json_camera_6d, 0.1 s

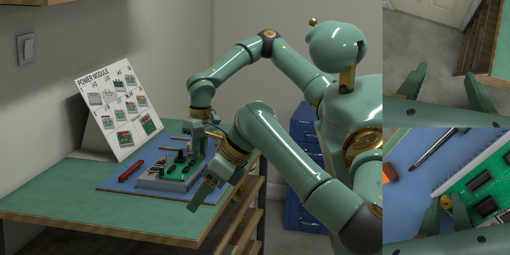R 27 82 1959, 0 96 29, -71 20 -68, 18. L 13 148 1319, -54 76 36, 25 -27 93, 60. Camera 702, 1 -96 -29
{"right": {"position": [0.027, 0.082, 1.959], "rotation": [0.708, 0.206, -0.676, -0.707, 0.200, -0.679], "gripper": 0.018}, "left": {"position": [0.013, 0.148, 1.319], "rotation": [-0.808, -0.588, 0.042, 0.246, -0.272, 0.930], "gripper": 0.060}}

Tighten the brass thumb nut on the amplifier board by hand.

{"right": {"position": [0.026, 0.083, 1.960], "rotation": [0.326, 0.272, -0.905, -0.945, 0.090, -0.314], "gripper": 0.009}, "left": {"position": [0.012, 0.148, 1.319], "rotation": [-0.808, -0.588, 0.042, 0.246, -0.271, 0.931], "gripper": 0.060}}
